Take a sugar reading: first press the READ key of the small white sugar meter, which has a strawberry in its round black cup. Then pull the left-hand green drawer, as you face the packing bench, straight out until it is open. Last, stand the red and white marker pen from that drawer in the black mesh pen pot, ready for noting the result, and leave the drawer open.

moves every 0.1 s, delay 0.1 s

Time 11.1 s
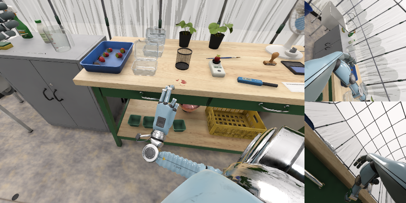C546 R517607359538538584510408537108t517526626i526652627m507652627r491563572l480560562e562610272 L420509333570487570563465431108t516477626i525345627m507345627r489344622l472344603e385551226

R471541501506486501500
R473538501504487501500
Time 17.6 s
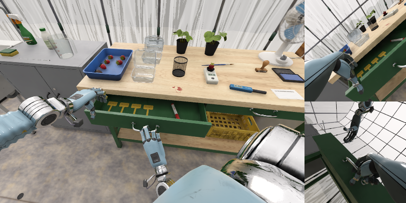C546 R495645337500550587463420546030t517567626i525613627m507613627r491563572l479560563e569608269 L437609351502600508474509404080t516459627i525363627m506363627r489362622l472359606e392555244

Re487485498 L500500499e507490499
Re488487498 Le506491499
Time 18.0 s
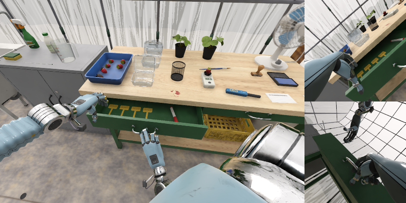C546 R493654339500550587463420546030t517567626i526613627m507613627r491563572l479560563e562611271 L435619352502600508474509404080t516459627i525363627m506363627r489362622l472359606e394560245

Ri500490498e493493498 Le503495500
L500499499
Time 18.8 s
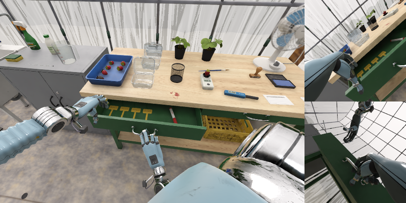C546 R493656339501551586462421547032t516564627i526611627m507615627r491563572l479560563e560611271 L435623353502600508474509404080t516459627i525363627m506363627r489362622l472359606e395562246

R501477494500498500500i500507500 L501517502e506503506
R508470492496498501500i500506500 L500521502
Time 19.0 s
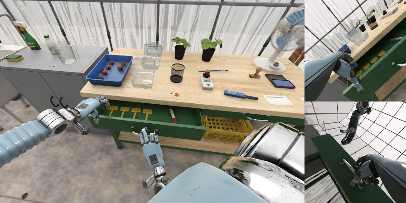C546 R493653338500551586461421547044t516558627i526615627m507621627r491563572l479560563e563610271 L435627354502600508474509404080t516459627i525363627m506363627r489362622l472359606e396561248

R516463490491498502500i500505500 L500520503
R522459498487497502500i500504500 L500520502e507507505
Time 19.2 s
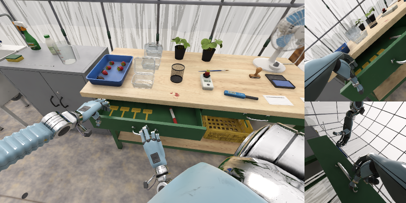C546 R495646336499556583461423551047t516557627i526619627m507622627r491563572l479560563e570607269 L435631354502600508474509404080t516459627i525363627m506363627r489362622l472359606e398563249

R525458509485497503500 L501517501e506504506
R526460518484496503500 L500514500e504504502
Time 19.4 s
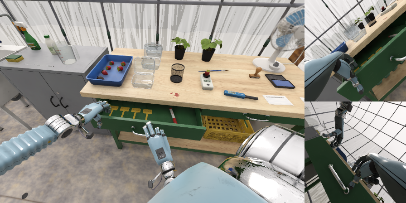C546 R500637336496565576461429559048t516557627i526621627m507622627r491563572l479560563e581601268 L435635355502600508474509404080t516459627i525363627m506363627r489362622l472359606e399565250

R523464522484494502500 L499510496e501506497
R517472518486491500500 L497505485e494508485
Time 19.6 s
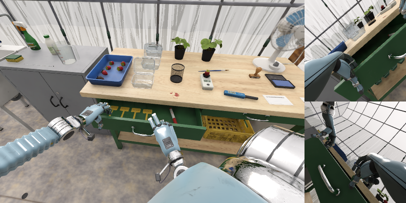C546 R506629340493574567460437566048t516557627i526622627m507622627r491563572l479560563e591593270 L435638355502600508474509404080t516459627i525363627m506363627r489362622l472359606e400565251

R510482512489489498500 L496501475
R503491505492487496500 L495501468
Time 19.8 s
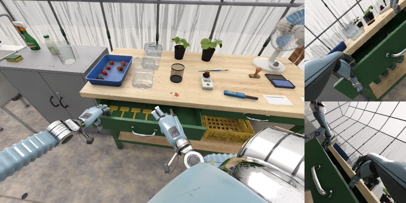C546 R509624343488581558454444569048t516557627i526622627m507622627r491563572l479560563e599582276 L434639351502600509474509404082t516459627i525360627m506362627r489362622l472359606e399567248

R498498500494486494500 L495501462i500507501
R495502496495485494500 L494501455i500509501m500507500
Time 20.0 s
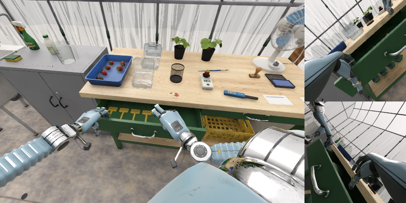C546 R509624343486585551445450567048t516557627i526622627m507622627r491563572l479560563e603572281 L433639344502600509474509404087t516459627i525355626m506357627r489359622l472359606e396569241

R493503495496484493500 L494501454i500511501r500504501
R494504496496484493500 L494501456i500512501m500509500r500505501
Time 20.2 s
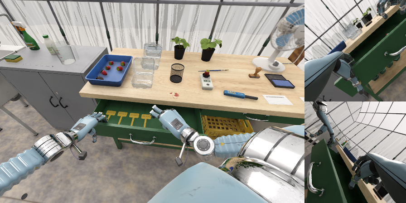C546 R508625343484587546435456562048t516557627i526622627m507622627r491563572l479560563e605566287 L432639336502600509475509404086t516459627i525356626m506358627r489359622l473359606e393571233

R495505496496484493500e498473523 L494501458i500512502
R496505496496484493500e497473522 L494501458i500512502m501508500r500504500
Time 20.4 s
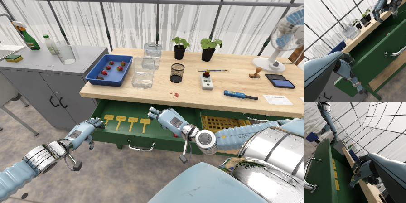C546 R506626342484590541426461555048t516557627i526622627m507622627r491563572l479560563e605560291 L431639328502600509475509404084t516459627i525358626m506360627r489361622l472359606e391572225

R497504496496485492500e496477518 L494501458i500512502m501508500
R498504496495485492500 L494501458i500513502
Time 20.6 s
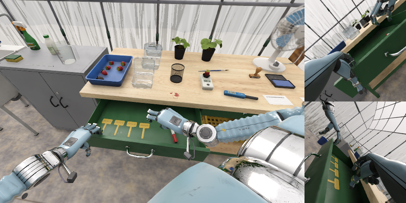C546 R506628341484592536417468546048t516557627i526622627m507622627r491563572l479560563e604554296 L430639320502600509474509404083t516459627i525360627m507361627r489363622l472359606e389572217

R500503496495485492500 L494501459
R502502497496485492500 L495501465i500512501m500507500
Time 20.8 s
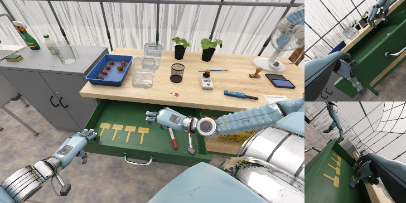C546 R505629341486594531411474537048t516557627i526622627m507622627r491563572l479560563e604550299 L429639312502600509474509404081t516459627i525361627m507363627r489363622l472359606e388571210

R502502497496485492500 L496500473
R504502498495485491500 L498494486i499511501r500499500
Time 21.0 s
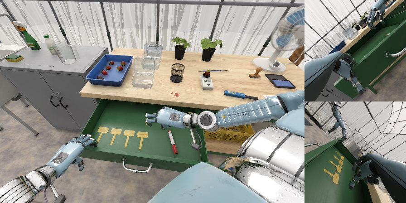C546 R506629340489596527406481527048t516557627i526622627m507622627r491563572l479560563e603546302 L428639306502600509474509404080t516459627i525363627m507364627r489364622l472359606e388570203

R506501500495485491500 L500485497m499504500r500498500
R509499501495485491500e504512491 L500474501
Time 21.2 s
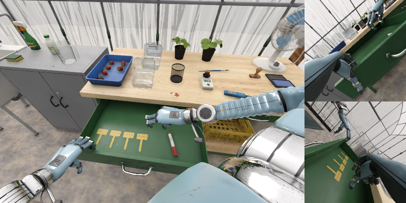C546 R507630340493597522402489516048t516557627i526622627m507622627r491563572l479560563e603544303 L428637305502600509474509404078t516459627i525365628m507366627r489364622l472359606e387569201

R512498502494486491500 L500466500m499501500e492480499
R515498504493486492500 L500461501i500496500m500496500r500499500
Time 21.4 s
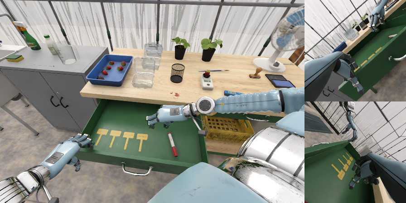C546 R510630340497598517400496506048t516557627i526622627m507622627r491563572l479560563e603547301 L428631305502600508474509404073t516459627i524372628m506368627r489363622l472359606e386566202

R519501507492486494500 L500461502i500491499m500495500
R526511510491487497500 L501468501
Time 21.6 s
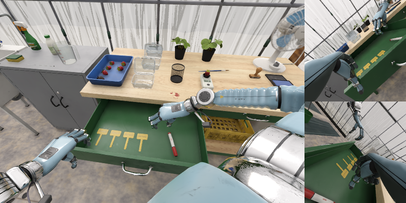C546 R513630341501599512400502495048t516557627i526622627m507622627r491563572l480560563e603549302 L428622306502600509474509404075t516459627i524370628m506366627r489362622l472359606e384561201

R530522512490489500500 L501478500i500495499
R523534508493493501500 L501489501
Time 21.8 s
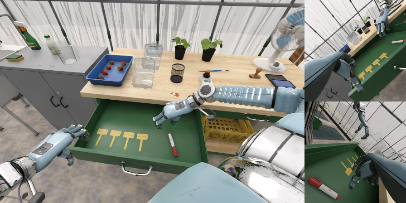C546 R520633344501600505401502485048t516557627i526622627m507622627r491563572l480560563e602553302 L428616306502600508474509404079t516459627i524364628m506363627r489362622l472359606e382556201

R512541503496497501500
R505535500 L499500499
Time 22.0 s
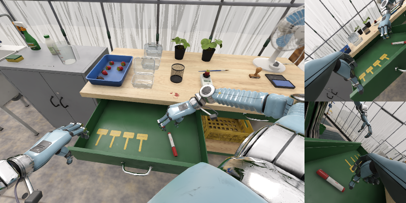C546 R524641345500600500402500481048t516557627i526622627m507622627r491563572l479560563e599561302 L428614306502600508474509404080t516459627i524363627m506363627r489362622l473359606e382554201

R502524499
R500512500
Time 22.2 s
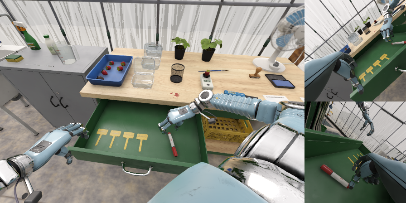C546 R525648345499600499402499481048t516557627i526622627m507622627r491563572l479560563e596567302 L428614306502600508474509404080t516459627i524363627m506363627r489362622l473359606e382554201

R500504500
R500500500
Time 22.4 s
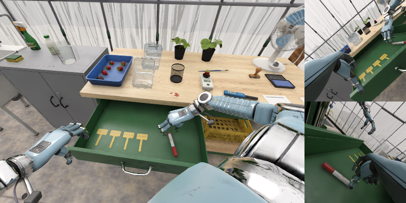C546 R525650345500600499402499480048t516557627i526622627m507622627r491563572l479560563e595569302 L428614306502600508474509404080t516459627i524363627m506363627r489362622l472359606e382554201

hold
hold
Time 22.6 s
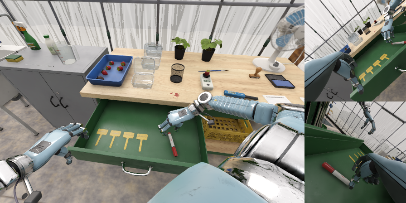C546 R525650345500600500402500481048t516557627i526622627m507622627r491563572l479560563e595569302 L428614306502600508474509404080t516459627i524363627m506363627r489362622l473359606e382554201

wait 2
R501509500500501500500t500505500i500495500m500495500
R501518501500503500500
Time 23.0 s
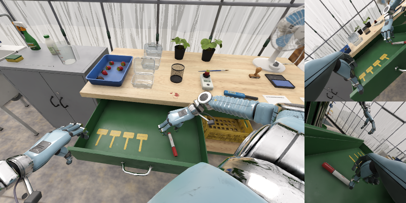C546 R525650345500600500402500481048t516557627i526622627m507622627r491563572l479560563e595569302 L428614306502600508474509404080t516459627i524363627m506363627r489362622l473359606e382554201

R500520501i500495500m500495500
R500517501t500504499i500495500m500495500
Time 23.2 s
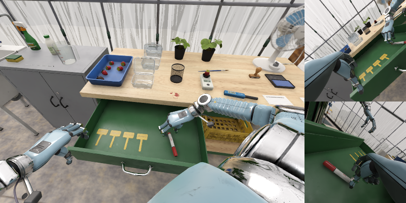C546 R525654345500600499401500483042t516560627i526618627m507619627r491563572l479560563e594571302 L428614306502600508474509404080t516459627i524363627m506363627r489362622l473359606e382554201

R500514500500501500500i500495500m500495500
R500512499t500503499i500495500m500495500
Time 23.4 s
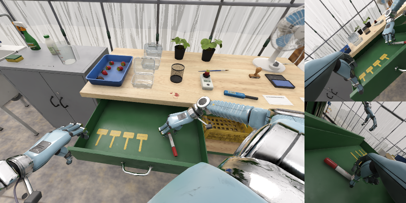C546 R525658345500600499401500483037t516562627i526616627m507616627r491563572l479560563e592574302 L428614306502600508474509404080t516459627i524363627m506363627r489362622l473359606e382554201

R500507499t500505500i500495500m500495500
Rt500505502i500495500m500495500
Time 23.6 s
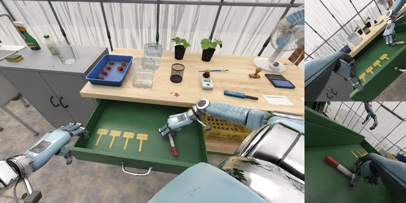C546 R525661345500600499401499484032t516565627i526612627m507613627r491563572l479560563e591576301 L428614306502600508474509404080t516459627i524363627m506363627r489362622l473359606e382554201

Rt500505501i500495500m500495500
Rt500506499i500495500m500495500
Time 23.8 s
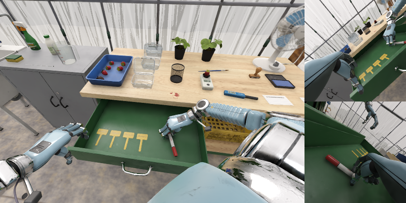C546 R525661345500600499401499484025t516568627i526609627m507610628r491563572l479560563e591576301 L428614306502600508474509404080t516459627i524363627m506363627r489362622l472359606e382554201

Ri500495500m500495500
Ri500495500m500495500
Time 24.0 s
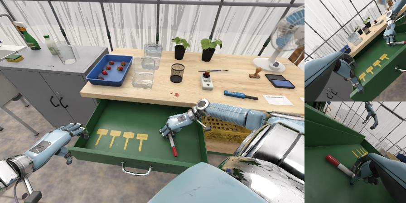C546 R525661345500600499401500484019t516571628i526606627m507607628r491563572l479560563e591576301 L428614306502600508474509404080t516459627i524363627m506363627r489362622l473359606e382554201

Rt500501500i499498500m500495500
Rt500499500m500499499r500500499
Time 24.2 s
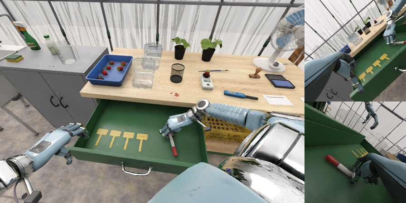C546 R525661345500600499401500484014t516573627i526604627m507604628r491563572l479560563e591576301 L428614306502600508474509404080t516459627i524363627m506363627r489362622l472359606e382554201

Rt501505499i499496499m500497498r500500497l501500497
Rt501511497i499493498m500495497r500499496
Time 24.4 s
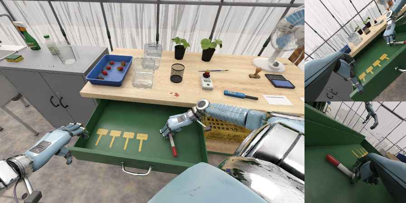C546 R525661345500600499401500484014t516572627i526603627m507603628r491563572l480560563e591576301 L428614306502600508474509404080t516459627i524363627m506363627r489362622l472359606e382554201

R500499500t501512497i499492498m500494498r500500496l501500496
R500489500t501512497i499490498m500491498r500500496l501500496
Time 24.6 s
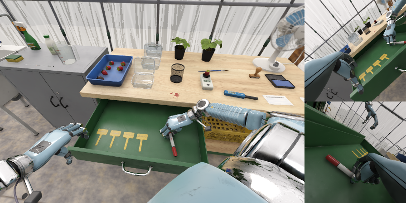C546 R525661345500600499401500484013t516573627i525603627m507602627r491563570l480560561e591576301 L428614306502600508474509404080t516459627i524363627m506363627r489362622l473359606e382554201

R500476500t501513493r500500496
R500463501501500500500r499500496l501500497e515476499
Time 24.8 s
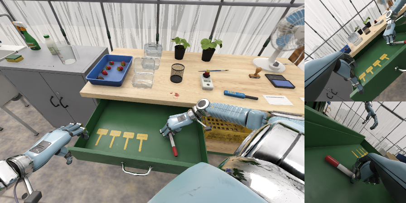C546 R525659345500600499401500484011t516574627i526602627m507602626r491562567l480561558e592575301 L428614305502600508474509404080t516459627i524363627m506363627r489362622l472359606e382554201

R501454502502500500500t502514493r499500496l500500497e517470499
R501449503503500500500r499500496l500500497e517465499
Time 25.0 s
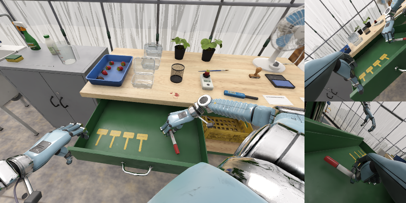C546 R525651346500600500401500484011t515574626i526601627m507601627r491562565l480561556e596569301 L428614306502600508474509404080t516459627i524363627m506363627r489362622l472359606e382554201

R501448505505500501500t502513495m499491498r500500496l500500497
R501449509507500502500
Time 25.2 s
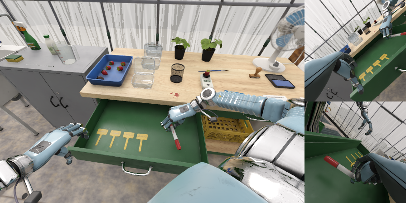C546 R525640346500600503401501484011t515574626i526601627m507602627r491562562l479561554e599561301 L428614306502600508474509404080t516459627i524363627m506363627r489362622l472359606e382554201

R502449510508500502500r500501498l500501498
R502449511510500502500
